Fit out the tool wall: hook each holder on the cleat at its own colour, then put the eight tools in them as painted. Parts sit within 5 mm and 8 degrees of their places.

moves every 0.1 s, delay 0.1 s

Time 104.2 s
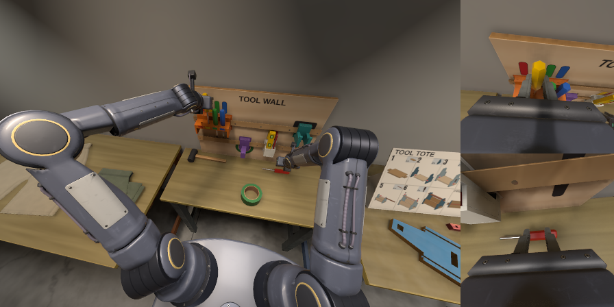C550 R579680380509586550598500482030e569565307 L475595405515557581598499482022e421547295

hold
hold
L499499499
L499498498
L500500498499500500500
L501502498
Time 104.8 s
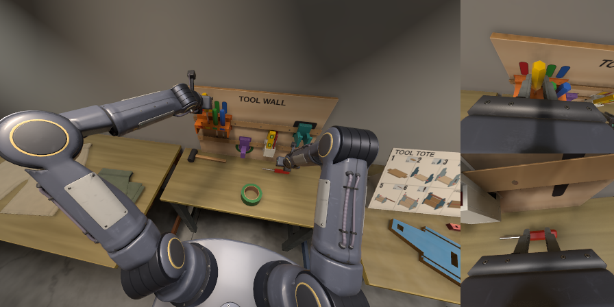C550 R579680380509586550598500482030e569565307 L475595404515557581598499482022e421547294

L500503498
L500499499
L500499499
hold
hold
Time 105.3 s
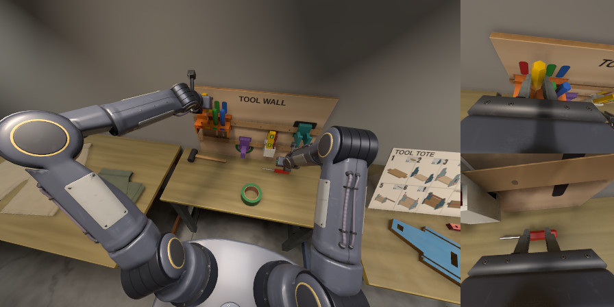C550 R579680380509586550598500482030e569565307 L475595404515557581598499482022e420547294

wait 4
L501498499
L501500500501501500500
L502502501
L501504500
L501503499
hold
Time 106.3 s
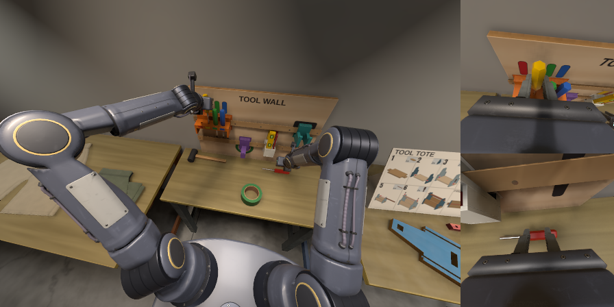C550 R579680380509586550598500482030e569565307 L475596405516557581598499481022e420548295

hold
L500502498
L500505498
L500511499
L500516499
L500520499
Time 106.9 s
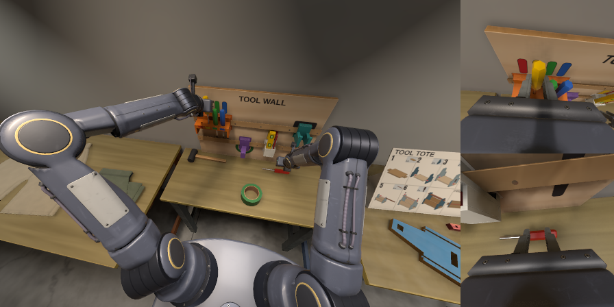C550 R579680380509586550598500482030e569565307 L475599405516557581598499481022e421548296

L500520498
L499519498500499500500
L500517499
L500513499
L500509499
